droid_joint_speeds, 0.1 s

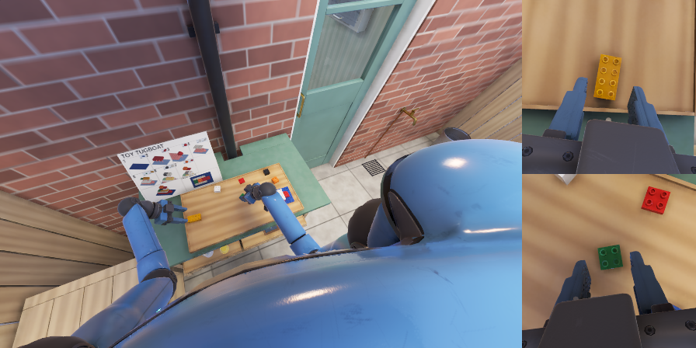R joints -9 -7 99 16 -61 -29, 498 -96 80, 48 32 -82, 56 -83 0, 47. L joints 16 14 79 33 -105 -107, 491 212 100, -6 -56 -82, -99 11 0, 48. Torso joints 845. Base. Camera 95 -25 898, 50 -20 -84, -37 -93 0

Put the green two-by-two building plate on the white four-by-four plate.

[0.00, 0.00, 0.00, 0.00, 0.00, 0.00, 0.50, 0.02, -0.01, -0.05, -0.01, 0.04, -0.05, 0.49, 0.000, 0.000, 0.000, 0.00]
